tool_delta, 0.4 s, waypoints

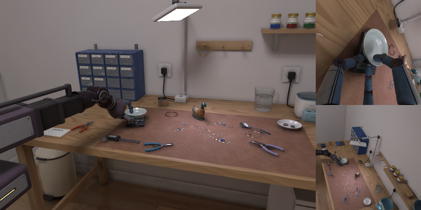R -151 442 1100, 40 64 65, 91 -38 -19, 27, tips 0 -21 147, 19 11 146, -18 10 147. Camera 491, -1 33 94, 100 3 0

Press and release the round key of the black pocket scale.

R483535493494501504500t500500500i500500500m500499500
